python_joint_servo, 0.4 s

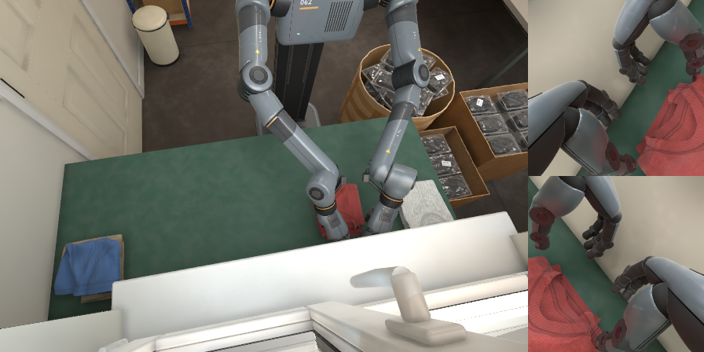R joints 75 26 -88 53 66 -33 35, 775 -41 71, 7 0 -100, 92 39 6, 59, tips 17 9 124, 27 85 124, 6 85 124, -16 85 121. L joints 59 21 -49 52 47 -46 14, 777 76 72, 8 -1 -100, -91 42 -8, 53, tips 17 -12 124, 27 -82 125, 6 -82 125, -16 -82 121. Torso joints 645. Base. Camera 910 -296 974, -37 5 -93, 12 99 1
right.servo_j([1.310, 0.448, -1.537, 0.925, 1.152, -0.569, 0.613])
right.gripper.move(0.059)
right.move_thumb(0.017, 0.009, 0.124)
right.move_index(0.027, 0.085, 0.124)
right.move_middle(0.006, 0.085, 0.124)
right.move_ring(-0.016, 0.085, 0.121)
left.servo_j([1.023, 0.370, -0.862, 0.912, 0.813, -0.796, 0.238])
left.gripper.move(0.053)
left.move_thumb(0.017, -0.012, 0.124)
left.move_index(0.027, -0.082, 0.125)
left.move_middle(0.006, -0.082, 0.125)
left.move_ring(-0.016, -0.082, 0.121)
torso.move(0.645)
base.move(0.000, 0.000, 0.000)

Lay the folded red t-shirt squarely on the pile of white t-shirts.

right.servo_j([1.294, 0.491, -1.517, 1.007, 1.162, -0.613, 0.668])
right.gripper.move(0.064)
right.move_thumb(0.017, 0.006, 0.124)
right.move_index(0.027, 0.087, 0.124)
right.move_middle(0.006, 0.087, 0.124)
right.move_ring(-0.016, 0.087, 0.121)
left.servo_j([1.010, 0.367, -0.843, 0.931, 0.833, -0.844, 0.281])
left.gripper.move(0.055)
left.move_thumb(0.017, -0.011, 0.124)
left.move_index(0.026, -0.083, 0.125)
left.move_ring(-0.015, -0.082, 0.121)
